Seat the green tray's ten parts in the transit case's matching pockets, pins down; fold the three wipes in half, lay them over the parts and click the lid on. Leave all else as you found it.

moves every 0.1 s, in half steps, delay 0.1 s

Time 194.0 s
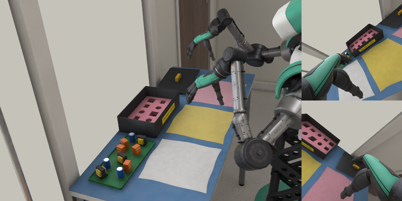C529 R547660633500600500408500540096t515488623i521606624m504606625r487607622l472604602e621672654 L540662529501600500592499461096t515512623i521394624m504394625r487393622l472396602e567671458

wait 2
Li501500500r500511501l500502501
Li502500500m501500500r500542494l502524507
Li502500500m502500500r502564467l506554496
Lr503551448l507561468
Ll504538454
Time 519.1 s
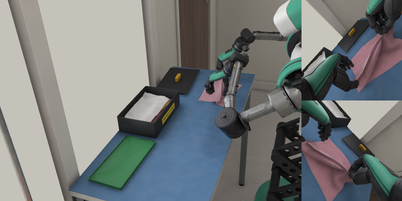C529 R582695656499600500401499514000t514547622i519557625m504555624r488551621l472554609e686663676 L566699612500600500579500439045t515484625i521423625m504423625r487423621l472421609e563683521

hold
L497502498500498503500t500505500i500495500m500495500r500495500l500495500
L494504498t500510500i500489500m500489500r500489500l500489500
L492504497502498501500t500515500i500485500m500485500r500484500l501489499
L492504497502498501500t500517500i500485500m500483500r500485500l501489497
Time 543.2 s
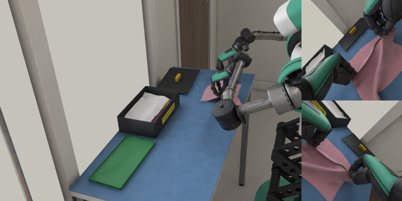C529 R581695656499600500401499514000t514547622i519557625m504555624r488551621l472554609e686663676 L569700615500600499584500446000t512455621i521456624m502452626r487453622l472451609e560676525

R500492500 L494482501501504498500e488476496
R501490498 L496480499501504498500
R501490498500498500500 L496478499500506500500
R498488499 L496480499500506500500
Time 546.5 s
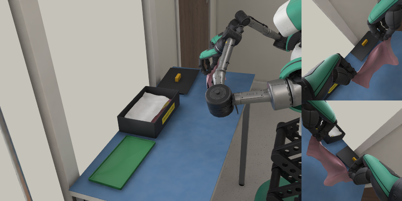C529 R570669650494600501401494512000t514547622i519557625m504555624r488551621l472554609e663665679 L554669610495600504578506438000t512455621i521456624m502452626r487453622l472451609e551656518

R488492493500500503500 L489492494
hold
L498498499
hold
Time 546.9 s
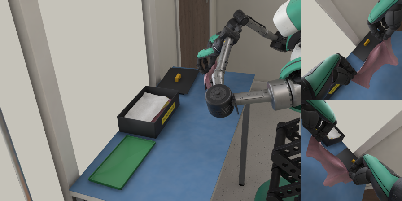C529 R567667649493600501401493512000t514547622i519557625m504554624r488551621l472554609e659666678 L551667609495600504578507438000t512455621i521456624m502452626r487453622l472451609e551656516

hold
hold
hold
hold
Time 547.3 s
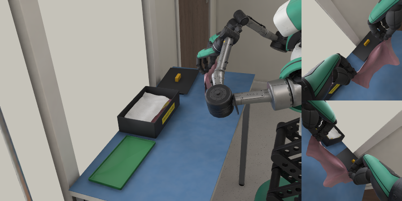C529 R567667649493600501401493512000t514547622i519557625m504554624r488551621l472554609e659666678 L551667609495600504578507438000t512455621i521456624m502452626r487453622l472451609e551656516

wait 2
R496500495 L498500493
R491500485 L492500484
R483498469 L483500469502500501500
R474498455 L473500456
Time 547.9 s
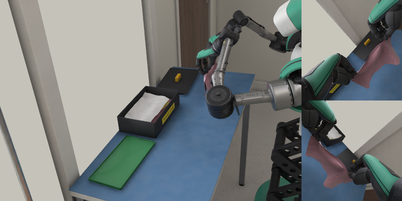C529 R566668647493600501401493512000t514547622i519557625m504554624r488551621l472554609e658667678 L550667606495600504578507438000t512455621i521456624m502452626r487453622l472451609e551656515

R470498444 L467500444
R467498439 L464500439
R467498439 L465498437
R467500439 L466498440e509500431
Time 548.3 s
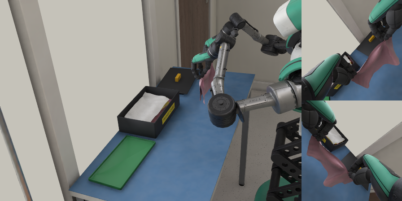C529 R560667636493600501401493512000t514547622i519557625m504554624r488551621l472554609e646669675 L543668595494600505578508438000t512455621i521456624m502452626r487453622l472451609e551658503

R467500439500502503500 L464498439e511498430
R465498437 L465500437500500500500e516500431
R465500437 L465502437e517502432
R467498439 L464498439
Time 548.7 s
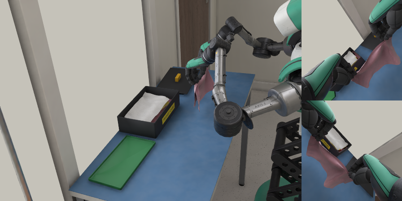C529 R552667623492600501401492513000t514547622i519557625m504554624r488551621l472554609e633669669 L536668582494600505578508438000t512455621i521456624m502452626r487453622l472451609e553658489

R467500439 L464500439500500500500
R466498440 L466500440502500501500
R465500445 L463500443
R461500449 L461500449
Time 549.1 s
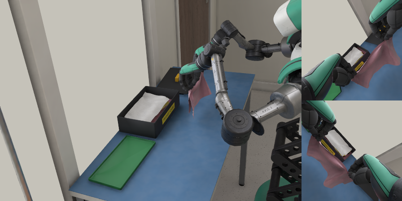C529 R545668610492600501401492513000t514546622i519557625m504554624r488551621l472554609e621669661 L529668570493600506578509438000t512455621i521456624m502452626r487453622l472451609e558658476

R460502454 L458502452
R459502458 L458502457
R458504460 L458502460
R457502461 L457502461
